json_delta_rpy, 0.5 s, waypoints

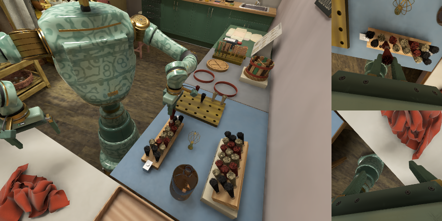R 313 -341 207, 1 0 -100, 0 -100 0, 110. L 456 178 196, 1 1 -100, 44 -90 -1, 24. Base. Camera 827 -158 710, -54 44 -72, 57 82 6

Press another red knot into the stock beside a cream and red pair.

{"right": {"position": {"x": -0.3, "y": -0.1, "z": -0.2}}, "left": {"position": {"x": 14.6, "y": -97.0, "z": -39.9}, "rotation": {"roll": -0.3, "pitch": -0.3, "yaw": -0.1}, "grip": 0.00}, "base": {"forward": -0.1, "left": 0.1, "turn_left": 0.0}}
